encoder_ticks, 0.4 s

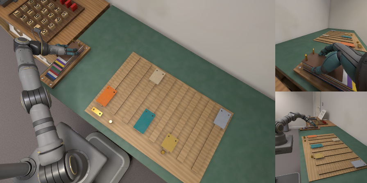R joints -55 72 18 36 106 -97 -12, 486 394 913, 71 0 -70, 12 -99 12, 49, tips 13 7 104, 18 65 105, 3 74 106. Torso joints 512. Base. Camera 247 -172 1702, 30 17 -94, 58 -81 4
1418,2870,2249,2461,3253,940,1909,49,13,7,104,18,65,105,3,74,106,512,0,0,2048

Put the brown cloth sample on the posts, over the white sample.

1418,2870,2249,2460,3252,940,1908,58,13,2,104,18,71,105,3,79,106,512,0,0,2048
